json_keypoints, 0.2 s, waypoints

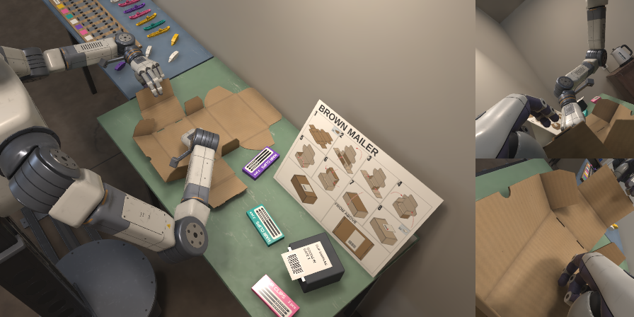R 502 -47 779, 19 0 -98, 9 100 2, 28, tips 16 17 106, 16 76 107, 6 44 74, -10 40 66, -21 39 59. L 501 168 898, -5 -74 -67, 5 67 -74, 72, tips 15 -3 124, 23 -89 126, 6 -90 125, -10 -40 66, -21 -39 59. Base. Camera 59 -784 1927, 38 45 -81, 76 -65 0
{"right": {"points": [479.0, -47.0, 897.1, 499.4, -70.5, 778.8, 503.7, -23.2, 779.7], "thumb": [16.1, 17.5, 106.3], "index": [16.2, 76.4, 107.2], "middle": [6.2, 43.6, 74.0], "ring": [-9.8, 40.1, 65.8], "little": [-20.9, 39.4, 59.2]}, "left": {"points": [507.2, 257.0, 978.2, 503.2, 198.7, 863.7, 498.4, 137.3, 932.2], "thumb": [15.1, -2.5, 124.1], "index": [23.3, -89.4, 125.5], "middle": [6.2, -89.9, 125.0], "ring": [-10.2, -40.3, 66.1], "little": [-21.1, -39.5, 59.5]}, "base": [0.0, 0.0, 0.000]}

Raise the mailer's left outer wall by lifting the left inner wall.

{"right": {"points": [475.1, -48.6, 881.5, 493.8, -75.7, 763.6, 498.0, -27.2, 763.2], "thumb": [18.1, 15.5, 106.3], "index": [17.1, 77.4, 111.2], "middle": [5.7, 43.5, 73.9], "ring": [-9.9, 40.4, 66.8], "little": [-20.6, 39.4, 59.2]}, "left": {"points": [504.2, 200.2, 1008.8, 499.7, 142.2, 894.9, 495.4, 82.2, 960.2], "thumb": [15.1, -6.1, 124.2], "index": [23.3, -89.2, 125.6], "middle": [6.2, -89.7, 125.0], "ring": [-10.3, -40.5, 66.5], "little": [-20.7, -39.5, 59.5]}, "base": [0.0, 0.6, 0.000]}
